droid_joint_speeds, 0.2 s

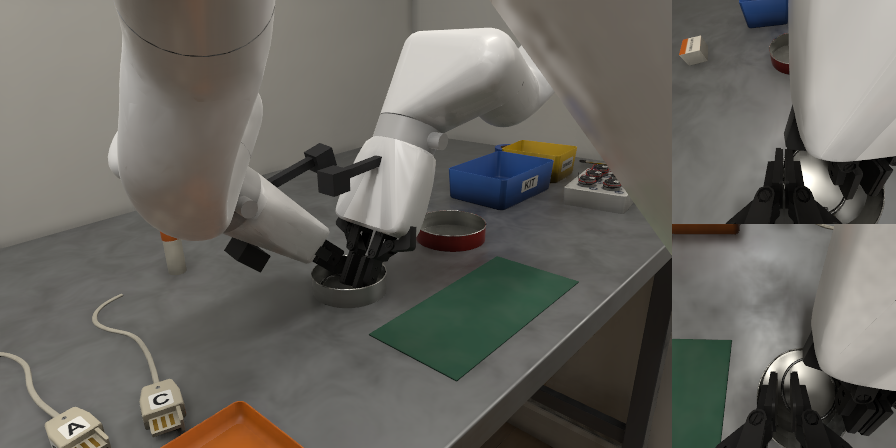R joints -24 27 47 122 18 27 -83, 549 -77 35, 5 50 -86, 100 -9 1, 13. L joints 16 45 13 85 53 49 -115, 612 -79 38, -11 -74 -66, -98 21 -7, 2. Camera 198 350 311, 63 -69 -37, -75 -66 -5

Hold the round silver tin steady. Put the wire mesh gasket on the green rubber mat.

[0.03, 0.05, -0.03, 0.01, -0.02, -0.05, 0.00, 0.86, 0.00, 0.00, 0.00, 0.00, 0.00, 0.00, 0.00, 1.00]
